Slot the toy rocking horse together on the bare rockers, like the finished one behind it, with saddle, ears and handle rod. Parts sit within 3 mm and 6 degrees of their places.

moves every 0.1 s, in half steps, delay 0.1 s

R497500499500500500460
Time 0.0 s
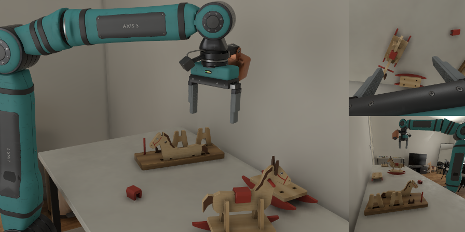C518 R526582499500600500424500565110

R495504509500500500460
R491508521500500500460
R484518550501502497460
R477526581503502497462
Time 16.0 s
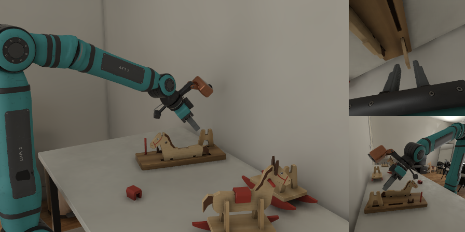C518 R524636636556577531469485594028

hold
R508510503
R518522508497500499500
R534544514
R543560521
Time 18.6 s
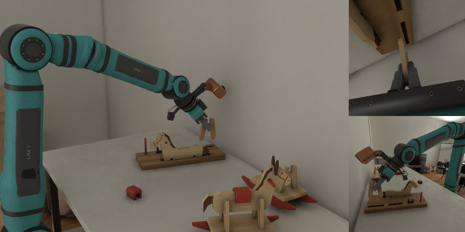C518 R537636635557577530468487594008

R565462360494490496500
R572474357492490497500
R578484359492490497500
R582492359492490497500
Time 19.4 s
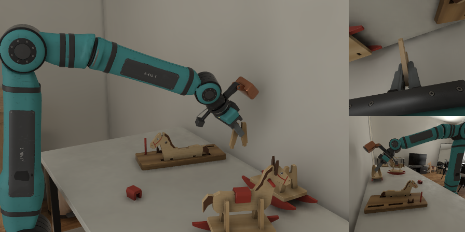C518 R561627590555577531457495590008

R573512370494492496500
R564516382495494498500
R549524406
R534530431497498499500
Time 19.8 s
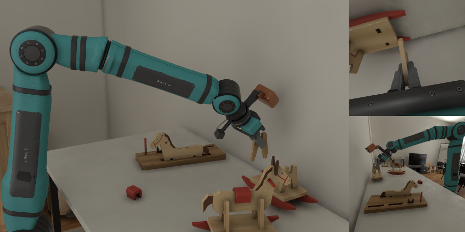C518 R574629568555577532452498588008

R518534460
R508530482
R500520496
hold
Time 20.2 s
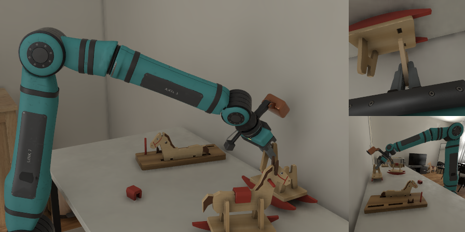C518 R579634559555578531451499587008

hold
R497500499
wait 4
R496498502
hold
hold
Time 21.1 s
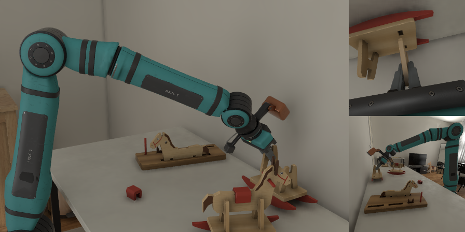C518 R579636559555578531451500587008

hold
hold
R496510502
R496518500
R496526500
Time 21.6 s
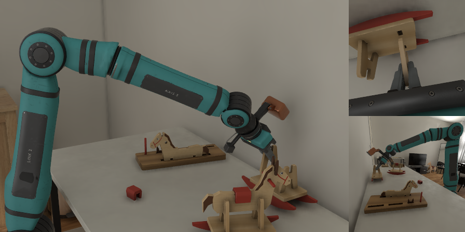C518 R579635559555578531451500587008

R496526500
R496526502
R496524502
R498520501
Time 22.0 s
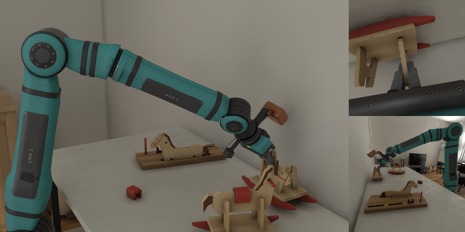C518 R579640559555578531451500587008

R497516499
R497512499
R497506499
hold
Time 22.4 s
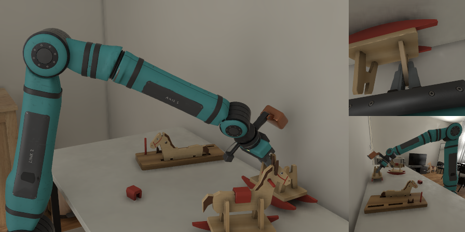C518 R579643559555578531451500587008

hold
hold
hold
hold
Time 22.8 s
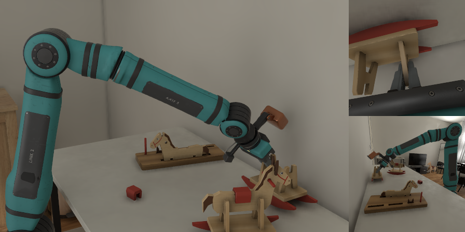C518 R579643559555578531451500587008

hold
hold
R498500501499500498515
hold
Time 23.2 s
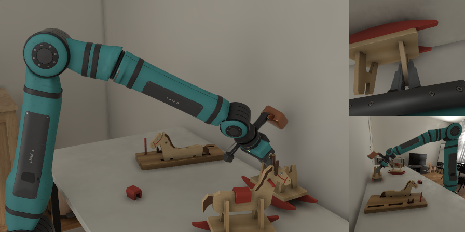C518 R579643559555578531451500587008

hold
hold
R497496499
R492486497
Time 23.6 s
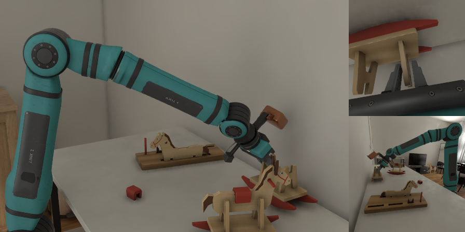C518 R579643560555577531451500587023

R484472494
R473448487
R462430486
R443420493500502500500
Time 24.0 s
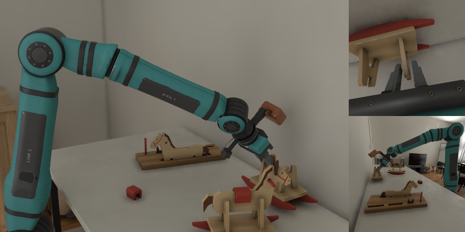C518 R576638558555577531451500587023

R424424510501502502510
R402438535499504503500
R385452557500506504500
R374468572498508505500
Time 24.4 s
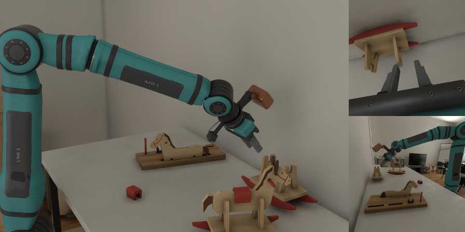C518 R564626561555578530452500588033

R371478580498510505500
R370486583498510505500
R370488583498510505500
R370488583498508505500
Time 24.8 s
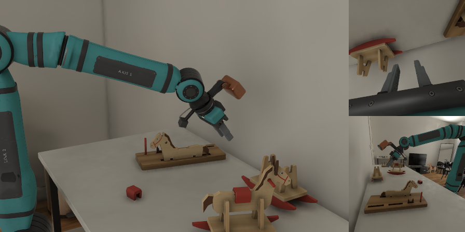C518 R545622572555580526457500590033

R370488583498508505500
R369490581498508505500
R367494577499510507500
R366502573499510507500
